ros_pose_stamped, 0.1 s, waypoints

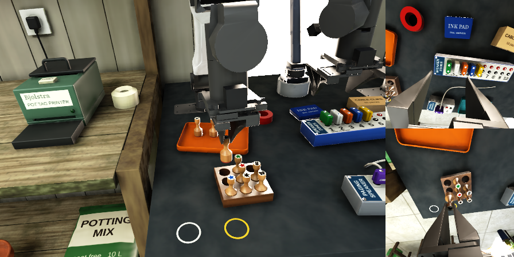R 415 -291 113, 13 2 -99, -7 100 2, 13. L 268 -28 121, -2 2 -100, 1 100 2, 75. Camera 808 -351 369, -86 1 -51, 5 100 -7
right_pose: {position: {x: 0.4153, y: -0.2912, z: 0.1128}, orientation: {x: -0.034, y: 0.997, z: 0.010, w: 0.067}}
right_gripper: {position: 0.0125}
left_pose: {position: {x: 0.2682, y: -0.0282, z: 0.1210}, orientation: {x: -0.007, y: -1.000, z: -0.010, w: 0.009}}
left_gripper: {position: 0.0750}

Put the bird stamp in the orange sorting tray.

right_pose: {position: {x: 0.3937, y: -0.2893, z: 0.1130}, orientation: {x: -0.038, y: 0.998, z: 0.011, w: 0.052}}
right_gripper: {position: 0.0025}
left_pose: {position: {x: 0.2681, y: -0.0283, z: 0.1210}, orientation: {x: -0.007, y: -1.000, z: -0.010, w: 0.009}}
